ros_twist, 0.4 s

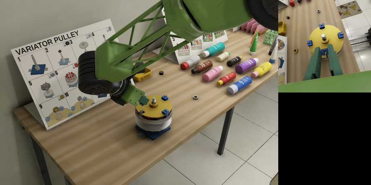R 924 54 948, -13 -70 -70, -98 18 0, 18. Base. Camera 486 640 1495, 50 -64 -58, -79 -62 0

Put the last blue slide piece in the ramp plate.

twist: {linear: {x: -0.004, y: 0.009, z: -0.019}, angular: {x: 0.01, y: 0.01, z: 0.03}}
gripper: {position: 0.009}
cmd_vel: {linear: {x: 0.000, y: 0.000}, angular: {z: 0.000}}
